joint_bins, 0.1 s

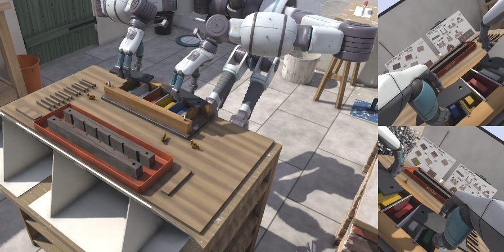R joints 119 52 -71 124 57 -83 60, 718 -132 943, 8 1 -100, 98 16 8, 49, tips 21 24 153, 29 92 154, 6 93 154. L joints -37 127 81 124 63 -70 69, 717 125 945, 8 -1 -100, -98 16 -8, 49, tips 21 -23 153, 30 -92 155, 6 -92 154. Torso joints 274. Base. Camera 1564 713 1571, -67 -44 -60, -58 81 4

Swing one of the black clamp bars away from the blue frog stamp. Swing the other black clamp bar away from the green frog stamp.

127 132 129 127 134 138 112 73 128 128 128 128 128 128 128 128 128 127 124 129 126 135 137 109 73 128 128 128 128 128 128 128 128 128 128 128 128 128
